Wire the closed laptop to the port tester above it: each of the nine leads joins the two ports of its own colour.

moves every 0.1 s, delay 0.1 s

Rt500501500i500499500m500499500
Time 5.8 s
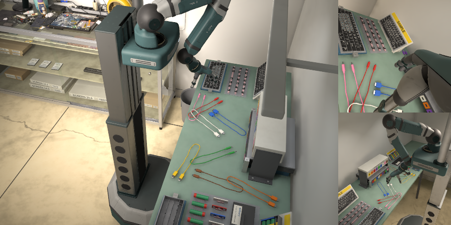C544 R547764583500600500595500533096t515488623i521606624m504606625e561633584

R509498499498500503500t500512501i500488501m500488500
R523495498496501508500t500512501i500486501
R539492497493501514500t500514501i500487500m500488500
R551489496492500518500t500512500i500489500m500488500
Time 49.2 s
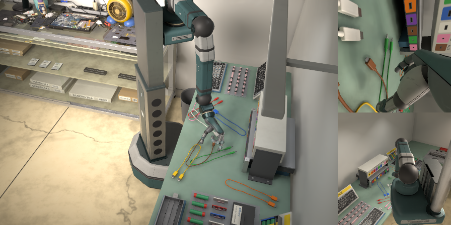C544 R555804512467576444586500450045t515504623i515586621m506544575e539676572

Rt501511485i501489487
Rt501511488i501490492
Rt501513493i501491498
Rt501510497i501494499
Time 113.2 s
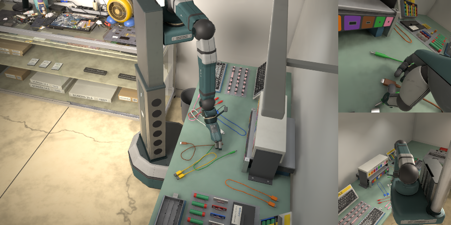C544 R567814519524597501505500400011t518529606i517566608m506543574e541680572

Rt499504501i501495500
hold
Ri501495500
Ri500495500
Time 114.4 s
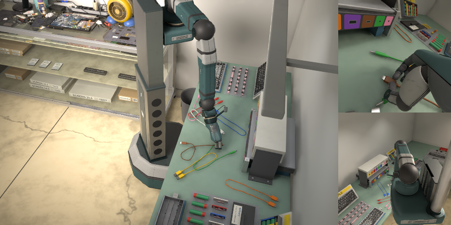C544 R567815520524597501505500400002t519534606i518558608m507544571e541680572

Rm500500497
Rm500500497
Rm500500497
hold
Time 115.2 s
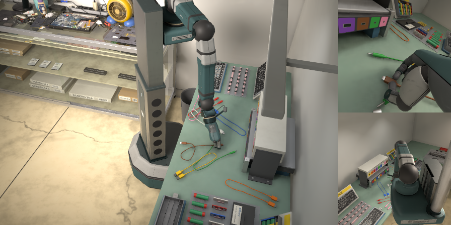C544 R567814519534594497493499400002t519534606i518558608m507544564e540681572

R498504502497516484500
R498505502496516482500m500501499
R498505502495515482500
R498505503493513482500
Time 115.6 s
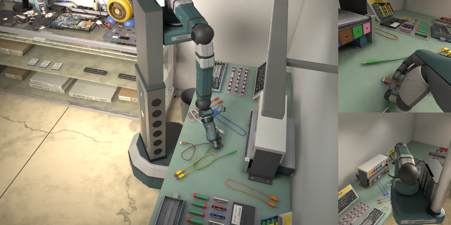C544 R568814519554583483471500404002t519534606i518558608m507544563e540686571

R498504502492512481500
R498504502492511481500
R498503502492509483500
R499503501494506487500
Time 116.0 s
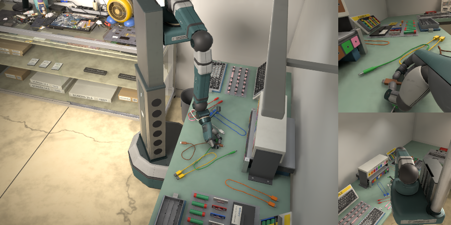C544 R568814519571561464455500411002t519534606i518558608m507545563e539696572

R499503501497503493500t500507497i502491496
hold
R499503501499500499500
hold
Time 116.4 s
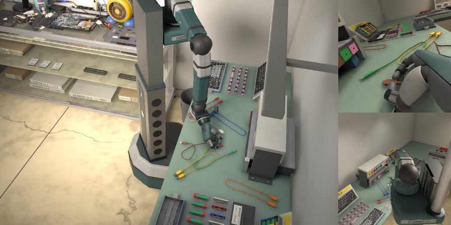C544 R568814519572558462453500411002t519534606i519557609m507545562e539699572

hold
R499503501500500500500
hold
hold
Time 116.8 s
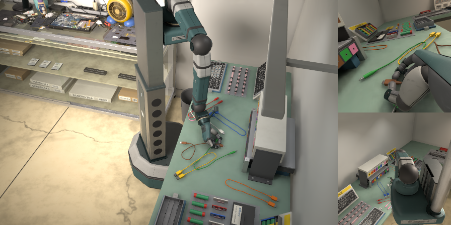C544 R568814519572557462453500412002t519534606i519557609m507545562e539699572

R499499501t499509496i501489494m500500501
R500493501t500515492i502484490
R500481500t501520488i504480486
R501469498t502519489i504482488
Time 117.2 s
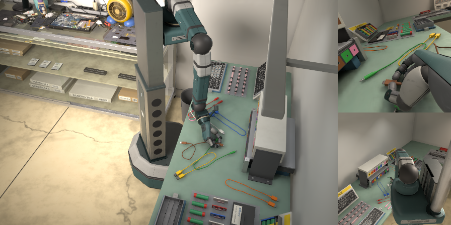C544 R568809519572558462453500412002t518534607i519557609m507545563e539695572

R506461487501499502500t501515492i502485491m500501499
R511458475502497505500t501511494i502489493m500501498
R515459467503497506500t501510495i501489494m500500499
R517462464503496506500i500490494
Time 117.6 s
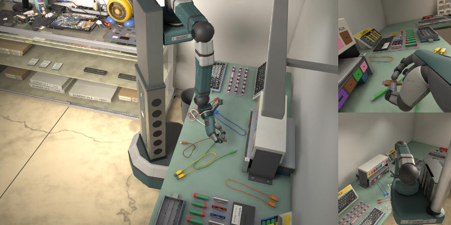C544 R572794510570562465456500410002t517534607i520556609m507545562e540677572

R517463463503496507500
R516462462503496507500
R517463462503496507500t502512494i503489493
R518467463503496506500t502511494
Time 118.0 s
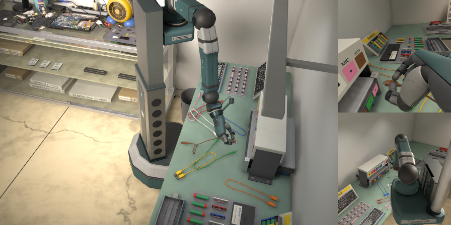C544 R579778494565571472461500408002t517534607i521556609m507545562e540665574

R517481471503496505500t502511494i500489493
R516497480502497503500t501507496i497495497
R513509489501498501500t501507497i498495498
R509511495t500500503i498501503m500499512
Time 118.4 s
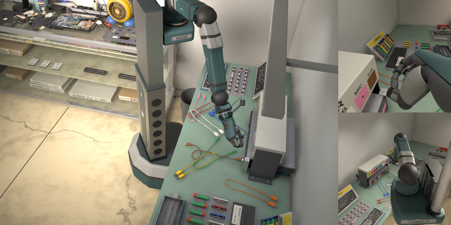C544 R587776485563575478466501406000t517540605i520550606m507545563e542667574

R503507499t500502502
Rt501504501
R499500500t501506496i501494496m499500502
Rt502512492i503488492m500500497
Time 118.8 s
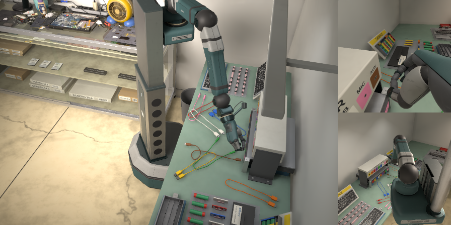C544 R587777485563574478466501406000t517541607i519552608m506544574e542669574

R499505503500499501500t502509494i502490494m500500498
R494521510501497505500t501502497i501499497
R489536517502495509500t500492501i499510500m500500502
R486543519503494510500t500486502i498517501
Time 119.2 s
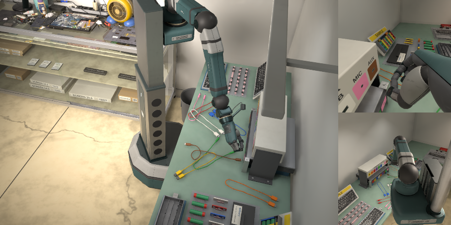C544 R584788490557580482471500404000t517537606i519556607m507544572e542673573

R486543519503494510500t500487502m500500502
R486543520503494510500
R488538517502494508500t500498499
R493522510501496505500i499500500
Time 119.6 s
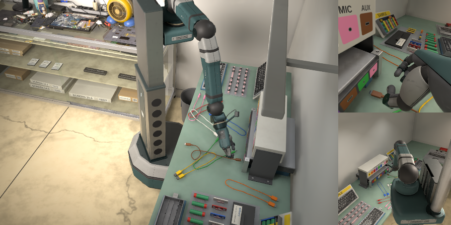C544 R578804497548587489478500402013t517527607i518567608m507544574e541683572

hold
Ri500499500
hold
R504502499
R514509497501498500500
